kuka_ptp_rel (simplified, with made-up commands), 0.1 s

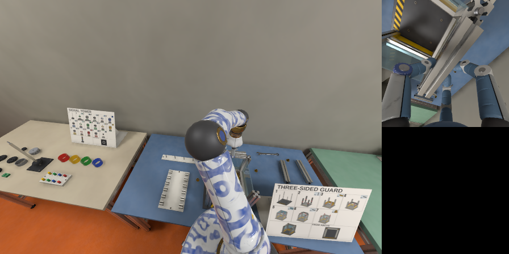R joints -53 41 -69 107 41 61 -32, 496 12 255, 1 -5 -100, 100 2 1, 29, tips 0 -28 147, 15 13 144, -15 13 144. Torso joints 582. Base. Camera 23 165 853, 73 12 -67, 16 -99 0

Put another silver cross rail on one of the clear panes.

PTP_REL {A1 0.92, A2 0.18, A3 0.73, A4 0.10, A5 0.65, A6 -0.16, A7 -0.54}
GRIP(14.0)
